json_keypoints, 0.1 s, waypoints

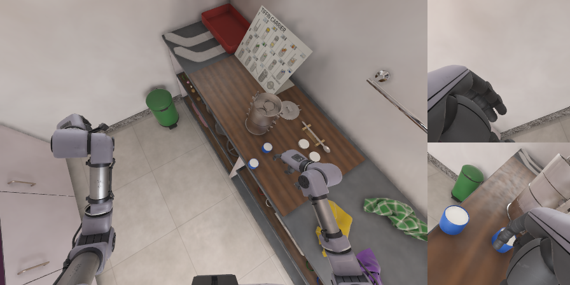R 387 -329 97, 0 0 -100, 88 47 0, 40, tips 15 9 124, 24 85 126, 5 43 74, -11 40 66, -27 37 59. L 499 459 295, 18 17 -97, -71 -65 -25, 32, tips 16 -23 125, 23 -71 125, 5 -70 125, -13 -71 122, -33 -72 109. Base. Camera 216 -2 856, 36 -1 -93, -3 -100 0
{"right": {"points": [386.8, -329.1, 217.3, 360.2, -343.5, 97.3, 413.6, -315.2, 97.3], "thumb": [14.6, 8.6, 124.3], "index": [23.9, 84.5, 125.7], "middle": [5.0, 43.5, 73.9], "ring": [-11.3, 40.1, 66.0], "little": [-27.0, 37.5, 59.4]}, "left": {"points": [477.3, 438.2, 410.8, 480.8, 442.0, 288.1, 518.1, 476.3, 301.4], "thumb": [15.5, -22.9, 124.6], "index": [22.6, -70.6, 125.3], "middle": [5.0, -70.1, 125.2], "ring": [-12.9, -70.7, 121.9], "little": [-33.2, -71.6, 109.1]}, "base": [0.0, 0.0, 0.000]}

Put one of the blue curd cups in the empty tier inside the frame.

{"right": {"points": [386.5, -328.3, 216.8, 360.0, -342.5, 96.8, 413.6, -314.2, 96.9], "thumb": [14.6, 9.7, 124.3], "index": [23.8, 84.7, 125.7], "middle": [5.0, 43.8, 73.2], "ring": [-11.5, 40.4, 64.6], "little": [-27.1, 37.8, 59.1]}, "left": {"points": [478.2, 438.6, 411.3, 480.6, 443.0, 288.5, 518.3, 477.8, 301.9], "thumb": [15.4, -23.1, 124.5], "index": [22.5, -71.2, 125.4], "ring": [-13.0, -70.2, 122.1], "little": [-32.9, -71.9, 109.0]}, "base": [16.2, -35.8, 0.114]}
